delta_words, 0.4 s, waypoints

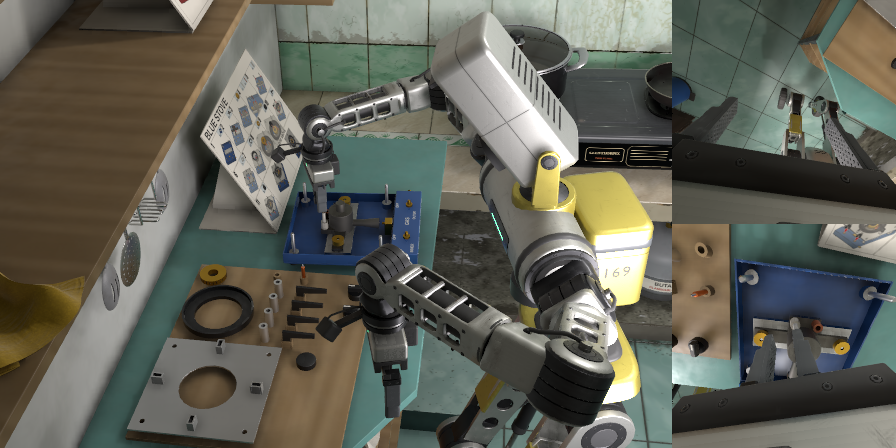R -93 1213 1666, -1 100 0, -24 -1 97, 22. L 25 1017 947, 0 100 0, -11 0 99, 110. Base. Camera 1338, -3 61 79, 100 5 0

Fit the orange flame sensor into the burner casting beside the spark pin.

R left 31 down 3 near 105 cw 28 L right 0 B500500500
